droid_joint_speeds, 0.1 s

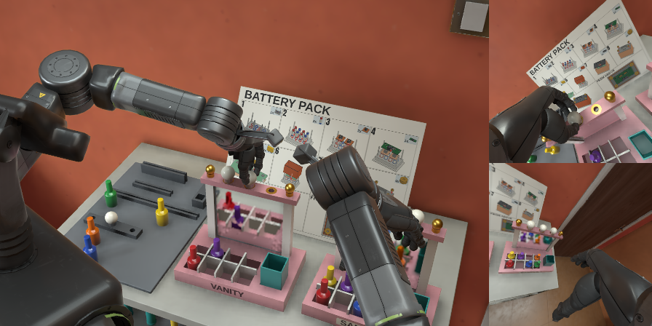R joints 106 63 -73 117 -107 98 -116, 458 -293 343, -1 0 -100, 96 -26 0, 96, tips 15 -12 123, 21 106 124, 4 106 125, -13 107 122, -28 104 102. L joints 111 22 -104 92 68 -83 94, 568 78 241, 1 0 -100, -93 -36 -1, 19, tips 15 -29 124, 25 -64 125, 5 -63 125, -10 -43 56, -22 -42 51. Torso joints 264. Camera -201 -626 1039, 59 55 -59, 68 -73 -1

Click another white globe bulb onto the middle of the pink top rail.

[0.00, -0.01, 0.00, -0.01, 0.00, 0.00, 0.00, 0.00, 0.000, 0.000, 0.000, 0.000, 0.000, 0.000, 0.000, 0.000, 0.000, 0.000, 0.000, 0.000, 0.000, 0.000, 0.000, -0.06, 0.02, -0.03, 0.05, -0.07, 0.03, 0.06, 0.96, 0.005, -0.009, -0.003, 0.000, 0.000, 0.000, 0.002, 0.013, -0.001, 0.000, 0.000, 0.000, 0.000, 0.000, 0.000, -0.001]
